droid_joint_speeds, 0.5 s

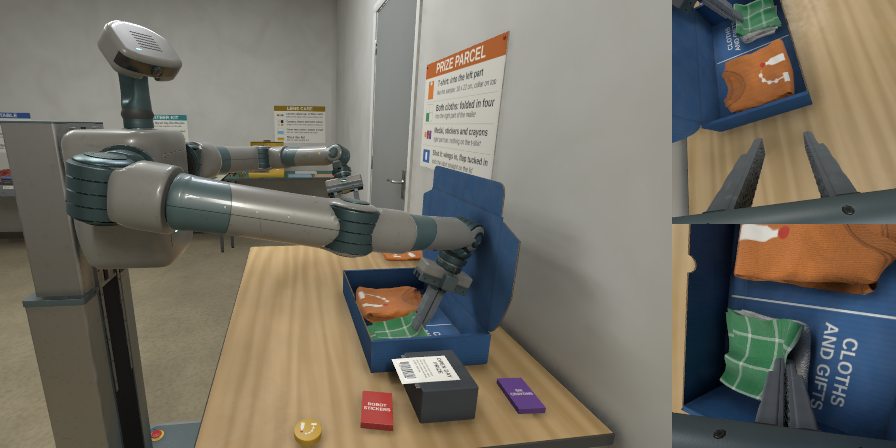R joints 80 6 -93 36 -81 98 -60, 705 -108 816, -37 0 -93, 93 0 -37, 2. L joints 82 66 -79 103 -75 71 -63, 606 324 971, 14 -47 -87, -97 9 -21, 52. Torso joints 678. Base. Camera 386 -908 1302, 13 96 -26, 99 -13 1

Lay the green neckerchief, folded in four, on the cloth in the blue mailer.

[0.00, -0.02, 0.00, -0.04, 0.00, 0.01, -0.02, 1.00, 0.00, 0.00, 0.00, 0.00, 0.00, 0.00, 0.00, 0.59, 0.000, 0.000, 0.000, 0.000]
